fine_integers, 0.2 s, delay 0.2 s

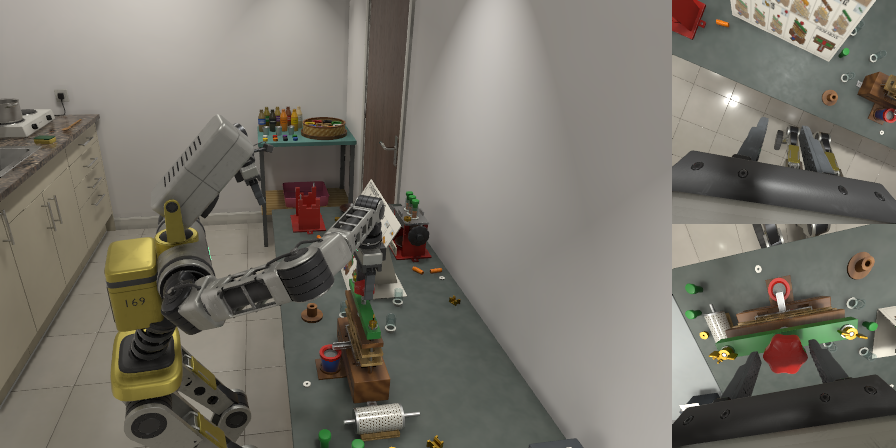R 465 -185 256, 0 0 -100, 13 99 0, 67. L 295 270 335, 30 0 -95, 1 -100 0, 44. Base. Camera 54 -1115 911, 30 85 -43, 94 -33 2
46457,-18490,25650,-2039,-31331,20,6681,29467,26961,33467,-31051,-81,-4758,4387,0,0,0

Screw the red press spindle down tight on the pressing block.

46447,-18454,25662,10869,-29461,41,6681,29465,26968,33450,-31051,-83,-4757,4387,5,13,4
